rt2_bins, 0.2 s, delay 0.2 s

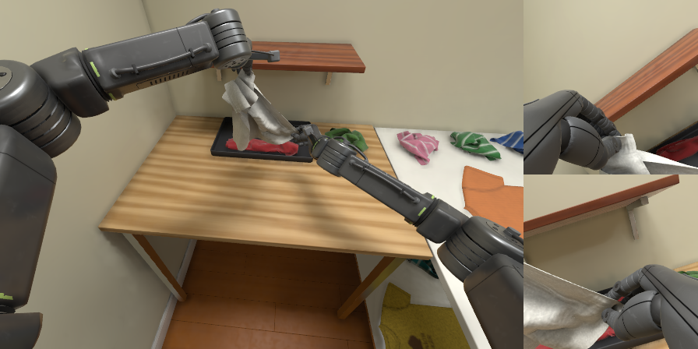R 708 -30 1055, 45 74 -49, 88 -45 13, 0, tips 15 45 100, 21 48 106, 3 45 103, -11 43 102, -23 44 92. L 708 98 1239, 46 -3 -89, -88 -11 -46, 0, tips 14 -40 101, 16 -48 105, 3 -47 104, -10 -43 102, -23 -45 92. Base. Head 6 45. Camera 137 8 1452, 71 7 -70, 10 -100 0

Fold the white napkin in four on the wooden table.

0 125 118 137 111 129 136 255 128 129 129 128 128 128 128 128 128 128 128 128 128 128 128 125 131 127 128 130 125 255 128 128 128 128 128 128 128 128 128 128 128 128 128 128 128 128 128 128 128 128
